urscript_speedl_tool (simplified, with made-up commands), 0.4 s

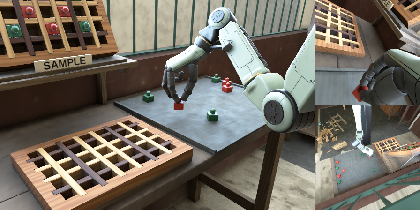R 80 306 842, 0 100 0, -100 0 -10, 7, tips 20 42 148, 31 67 150, 8 69 150, -14 49 77. Base. Camera 393, 1 37 93, 100 -3 0

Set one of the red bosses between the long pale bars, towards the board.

speedl(in_tool([0.163, 0.137, -0.049, -0.01, 0.00, 0.51]), a=5)
rq_move(255)
set_thumb([-0.001, 0.000, -0.001])
set_index([-0.001, -0.003, -0.001])
set_middle([0.000, -0.004, -0.002])
set_ring([0.000, 0.001, -0.009])
set_base([0.000, 0.000, 0.000])
